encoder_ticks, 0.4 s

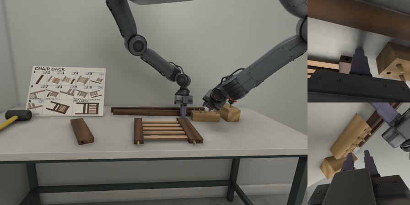R joints 8 47 -85 96 39 -15 -100, 349 -165 103, 76 35 -54, -3 85 52, 28. L joints 25 -5 -44 42 -56 -56 -59, 346 -37 18, -23 -13 -97, 50 -87 0, 0. Torso joints 654. Base. Camera -615 -281 349, 88 40 -25, 42 -91 4
2136,2586,1086,3146,2494,1876,907,28,2331,1990,1549,2529,1413,1412,1376,0,654,0,0,2048

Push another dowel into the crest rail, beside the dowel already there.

2204,2567,1008,3070,2541,1965,636,28,2332,1989,1549,2525,1415,1413,1373,0,655,0,0,2048
